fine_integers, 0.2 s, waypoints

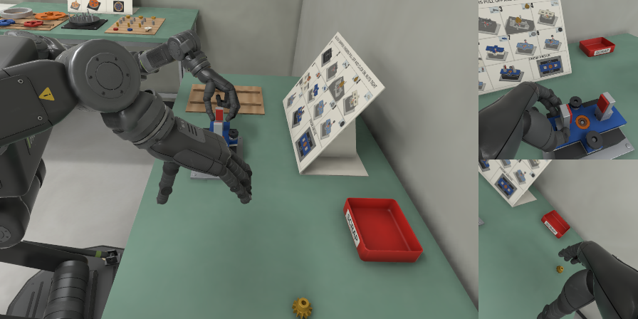R 420 -347 225, 0 0 -100, 100 0 0, 96, tips 15 -12 123, 21 106 124, 4 106 125, -13 107 122, -28 104 102. L 530 61 106, -12 -52 -85, -97 22 1, 27, tips 16 -26 124, 23 -68 125, 6 -69 124, -10 -40 65, -21 -39 59. Base. Camera 378 -688 557, 22 76 -62, 97 -24 4
41989,-34720,22465,-22203,-22218,-40,9600,1494,-1205,12306,2111,10565,12424,395,10632,12532,-1254,10668,12163,-2815,10436,10223,53038,6063,10560,16609,-20784,4694,2725,1581,-2618,12354,2321,-6812,12511,582,-6872,12430,-989,-4002,6486,-2149,-3925,5875,0,0,0

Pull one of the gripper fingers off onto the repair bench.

41978,-34717,22470,-22206,-22220,-21,9600,1492,-1200,12307,2112,10562,12425,393,10631,12533,-1256,10666,12164,-2816,10434,10224,53065,6173,9093,16123,-20655,5073,3497,1525,-2102,12439,2355,-7210,12544,583,-7146,12533,-972,-4008,6657,-2133,-3920,5895,8,7,2
